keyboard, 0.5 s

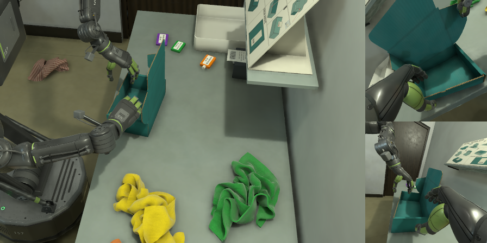R -156 1051 996, -8 78 63, 56 -49 67, 73, tips 15 3 124, 21 91 126, 4 90 125, -13 91 121, -27 90 109. L -180 1105 1219, -1 100 1, -100 -1 8, 63, tips 15 -8 125, 21 -86 126, 4 -86 125, -12 -86 121, -26 -84 110. Base. Camera 2028, 3 74 68, 100 -4 0

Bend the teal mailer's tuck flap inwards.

R> d25 r26 s16 i27 e13 j8 x1
